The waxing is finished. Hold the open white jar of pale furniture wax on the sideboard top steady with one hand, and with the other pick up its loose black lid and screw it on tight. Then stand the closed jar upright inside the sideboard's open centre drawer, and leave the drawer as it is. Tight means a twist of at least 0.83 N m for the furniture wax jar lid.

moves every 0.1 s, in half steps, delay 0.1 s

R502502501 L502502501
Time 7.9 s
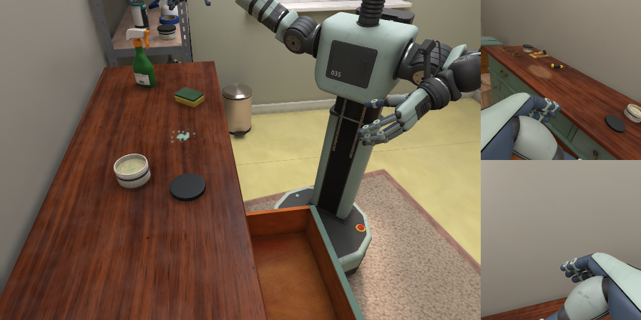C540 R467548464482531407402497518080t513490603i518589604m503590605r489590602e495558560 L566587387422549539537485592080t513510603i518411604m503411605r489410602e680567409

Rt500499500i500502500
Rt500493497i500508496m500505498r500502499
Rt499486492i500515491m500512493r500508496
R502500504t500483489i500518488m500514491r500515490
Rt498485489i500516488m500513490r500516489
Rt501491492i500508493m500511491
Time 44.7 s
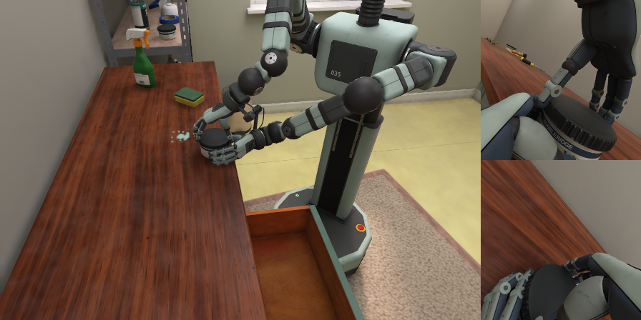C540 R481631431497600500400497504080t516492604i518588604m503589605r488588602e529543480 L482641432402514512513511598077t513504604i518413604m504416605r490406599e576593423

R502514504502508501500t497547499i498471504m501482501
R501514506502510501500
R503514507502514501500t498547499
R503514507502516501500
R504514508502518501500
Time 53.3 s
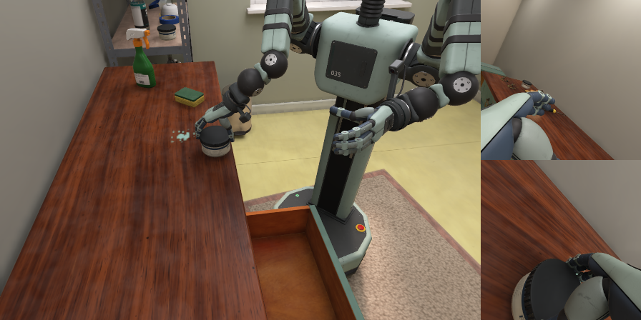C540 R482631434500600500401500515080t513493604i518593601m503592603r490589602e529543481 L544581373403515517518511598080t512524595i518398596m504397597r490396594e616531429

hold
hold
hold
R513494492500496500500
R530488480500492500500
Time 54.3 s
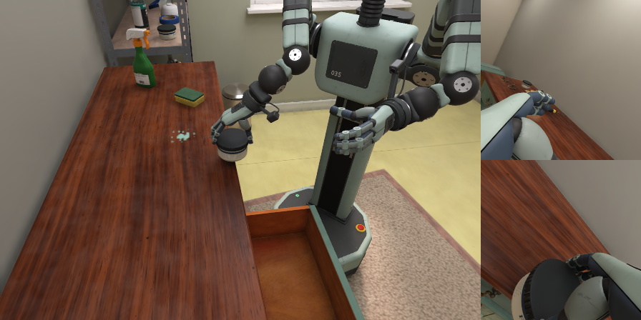C540 R497627422500600500400500496080t513493604i518593602m503592604r489590602e537542478 L544581373403515516518511598080t512524595i518398596m504397597r490396594e616531429

R584506435500466500500e514522478
R582510438500464500500e503526475
R577516442498462499500e499530474
R570528447498462499500e496536475
R561538453500462500500t498515502i498492502m502492501e497538473
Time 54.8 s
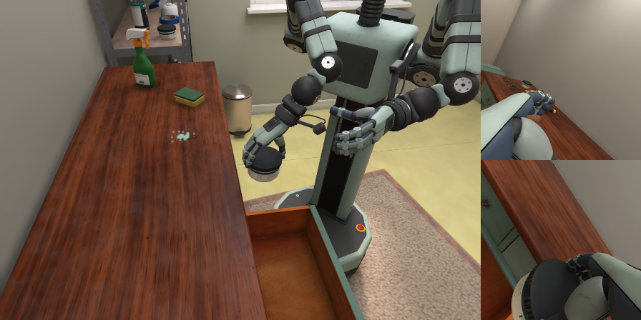C540 R520631403500600500408500460080t513493604i518593602m503592604r489590602e540550471 L544581373403515517518511598080t512524595i518398596m504397597r490396594e616531429

R553552462500462500500e493540475
R542564469498464499500
R534578477498464499500e481546479
R523588485498462499500e461560479
R513598492498464499500e453568483
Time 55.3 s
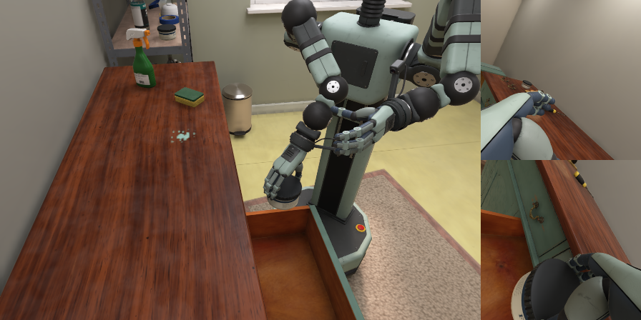C540 R531649394499600500427500432080t512493604i518593601m504592604r490590602e536562465 L544581373403515517518511598080t512524595i518398596m504397597r490396594e616530428

R503604500498466499500
R500606503500466500500e463568490
R502606504500466500500e462574495
R500606503498468499500
R499606502498468499500
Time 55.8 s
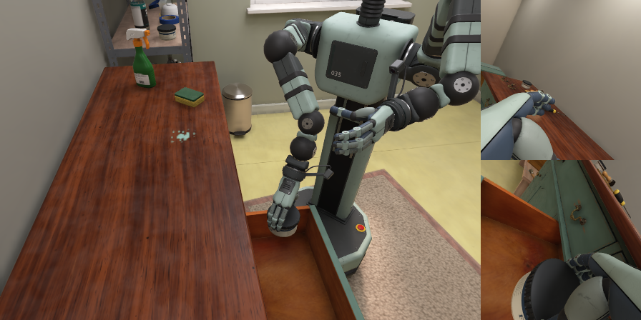C540 R531677393500600500451500413080t512493604i518593601m504592604r490590602e527582462 L544581373403515516518511598080t512524595i518398596m504397597r490396594e616531429

R500606503498472499500
R502604504500478500500
R500598503500486500500
R500590503498492499500
R500578503
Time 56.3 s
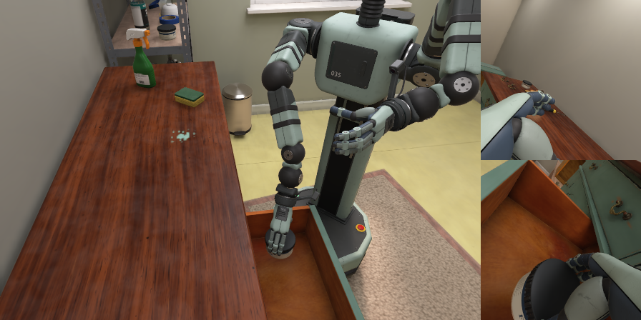C540 R531704393500600500468500405080t512493604i518593601m504592604r490590602e528603462 L544581373403515516518511598080t512524595i518398596m504397597r490396594e616531429

R500564503
R500550503t500515502m500492501
R500536503
R499520502
R499506502
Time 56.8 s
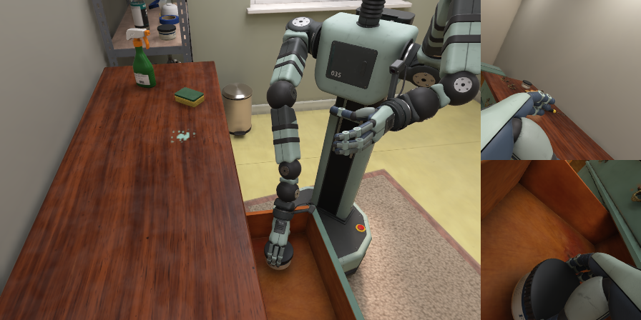C540 R531716394500600500468500405080t513493604i518593601m503592604r489590602e532615463 L544581373403515517518511598080t512524595i518398596m504397597r490396594e616531429

hold
hold
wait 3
R500498500
hold
hold
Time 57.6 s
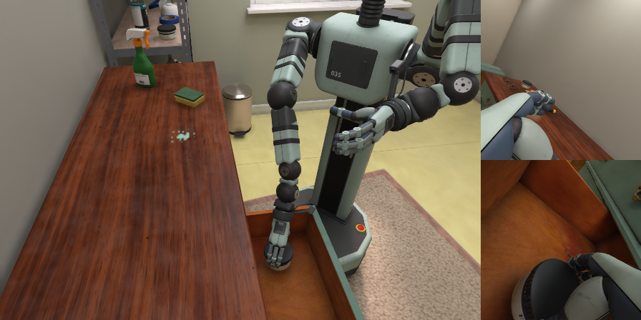C540 R531716393500600500468500405080t513493604i518593601m503592604r489590602e532616463 L544581373403515517518511598080t512524595i518398596m504397597r490396594e616531429

hold
R500502503499500504500
R500504503499500509500
R503508502499500509500e505512504
R502510501e500516507
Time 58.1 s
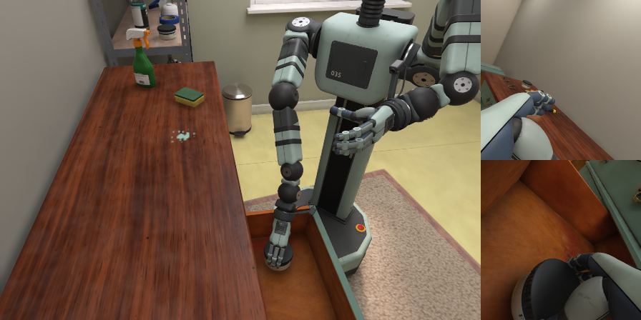C540 R531717393496600500468498405080t513493604i518593601m503592604r489590602e533616463 L544581373403515517518511598080t512524595i518398596m504397597r490396594e616531429

R499512502t498515502
R498510503
R500512503
R499512502
R502512501
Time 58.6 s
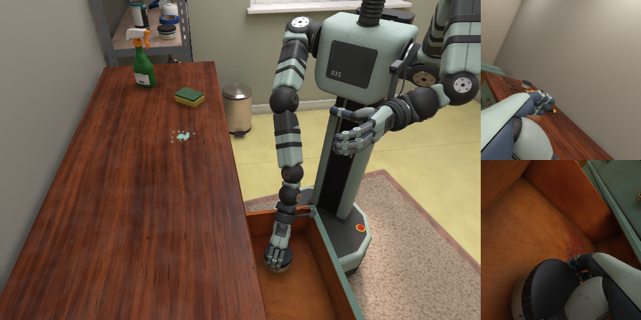C540 R531720393495600499468498405080t512493604i518593601m503592604r489590602e535621465 L544581373403515517518511598080t512524595i518398596m504397597r490396594e616531428

R500510503
R499500502
R500498503
hold
hold
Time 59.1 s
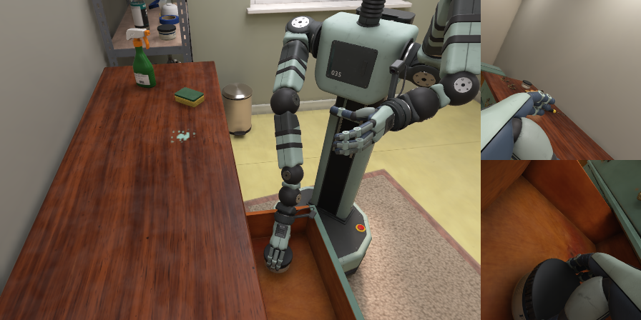C540 R531720393495600500468498405080t512493604i517593601m503592604r489590602e535622465 L544581373403515517518511598080t512524595i518398596m504397597r490396594e616531428

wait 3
R499502502t500513502i499493502m501492501
Rt500506501i499497501m501497501r500499500
R500502503t500499500i500501500m500501500r500501500
hold
Ri500500499m500500499r500501499
